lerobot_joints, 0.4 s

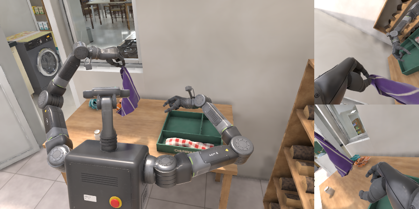R joints 103 63 -70 101 129 -48 32, 556 -145 933, -27 84 -47, 95 31 0, 28, tips 15 17 125, 15 77 126, 6 44 74, -10 40 66, -22 39 60. L joints 135 37 -59 81 105 -69 -24, 576 86 1177, 54 -27 -79, -17 89 -42, 0, tips 16 -40 123, 16 -54 124, 7 -45 63, -10 -43 56, -22 -42 51. Torso joints 90. Base. Camera -451 -347 1605, 82 21 -53, 20 -98 -6
{"right_j1.pos": 103.4, "right_j2.pos": 63.4, "right_j3.pos": -69.5, "right_j4.pos": 101.3, "right_j5.pos": 128.9, "right_j6.pos": -47.9, "right_j7.pos": 31.7, "right_grip.pos": 30, "right_thumb_x.pos": 15.0, "right_thumb_y.pos": 16.7, "right_thumb_z.pos": 124.6, "right_index_x.pos": 15.2, "right_index_y.pos": 76.7, "right_index_z.pos": 125.6, "right_middle_x.pos": 6.3, "right_middle_y.pos": 43.5, "right_middle_z.pos": 74.3, "right_ring_x.pos": -10.0, "right_ring_y.pos": 40.1, "right_ring_z.pos": 66.1, "right_little_x.pos": -21.7, "right_little_y.pos": 39.0, "right_little_z.pos": 59.9, "left_j1.pos": 134.9, "left_j2.pos": 36.5, "left_j3.pos": -59.1, "left_j4.pos": 81.3, "left_j5.pos": 105.4, "left_j6.pos": -69.2, "left_j7.pos": -24.3, "left_grip.pos": 0, "left_thumb_x.pos": 16.1, "left_thumb_y.pos": -40.1, "left_thumb_z.pos": 123.2, "left_index_x.pos": 16.4, "left_index_y.pos": -54.3, "left_index_z.pos": 124.1, "left_middle_x.pos": 6.7, "left_middle_y.pos": -44.6, "left_middle_z.pos": 62.8, "left_ring_x.pos": -10.4, "left_ring_y.pos": -42.8, "left_ring_z.pos": 56.0, "left_little_x.pos": -21.6, "left_little_y.pos": -41.5, "left_little_z.pos": 50.8, "t1.pos": 89.6, "forward.pos": 0.0, "left.pos": 0.0, "turn_left.pos": 0.0}

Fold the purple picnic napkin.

{"right_j1.pos": 102.4, "right_j2.pos": 62.7, "right_j3.pos": -68.8, "right_j4.pos": 100.6, "right_j5.pos": 130.4, "right_j6.pos": -49.2, "right_j7.pos": 29.3, "right_grip.pos": 30, "right_thumb_x.pos": 14.9, "right_thumb_y.pos": 16.6, "right_thumb_z.pos": 124.5, "right_index_x.pos": 15.1, "right_index_y.pos": 76.9, "right_index_z.pos": 125.2, "right_middle_x.pos": 6.3, "right_middle_y.pos": 43.6, "right_middle_z.pos": 74.2, "right_ring_x.pos": -10.0, "right_ring_y.pos": 40.3, "right_ring_z.pos": 65.4, "right_little_x.pos": -21.1, "right_little_y.pos": 38.7, "right_little_z.pos": 59.3, "left_j1.pos": 134.1, "left_j2.pos": 35.0, "left_j3.pos": -57.3, "left_j4.pos": 77.0, "left_j5.pos": 112.7, "left_j6.pos": -75.8, "left_j7.pos": -40.7, "left_grip.pos": 0, "left_thumb_x.pos": 17.0, "left_thumb_y.pos": -56.9, "left_thumb_z.pos": 116.3, "left_index_x.pos": 19.1, "left_index_y.pos": -39.2, "left_index_z.pos": 117.5, "left_middle_x.pos": 6.7, "left_middle_y.pos": -44.4, "left_middle_z.pos": 63.4, "left_ring_x.pos": -10.7, "left_ring_y.pos": -43.2, "left_ring_z.pos": 55.7, "left_little_x.pos": -21.2, "left_little_y.pos": -41.5, "left_little_z.pos": 50.9, "t1.pos": 90.3, "forward.pos": -0.1, "left.pos": 0.0, "turn_left.pos": 0.0}
